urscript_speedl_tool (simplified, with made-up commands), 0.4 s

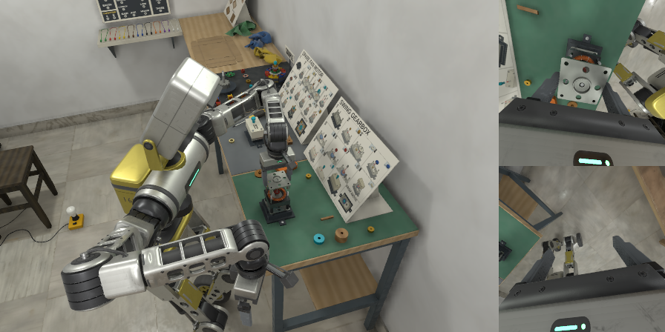R -27 763 406, 0 100 0, -27 0 -96, 110. L 53 890 908, -1 100 0, -97 -1 -26, 77. Base. Camera 1055, -3 67 74, 100 5 0

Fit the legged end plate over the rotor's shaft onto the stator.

right: speedl(in_tool([0.000, 0.000, 0.000, 0.00, 0.00, 0.00]), a=5)
right: rq_move(0)
left: speedl(in_tool([0.000, 0.000, 0.018, 0.00, 0.00, 0.00]), a=5)
left: rq_move(99)
set_base([0.000, 0.000, 0.000])
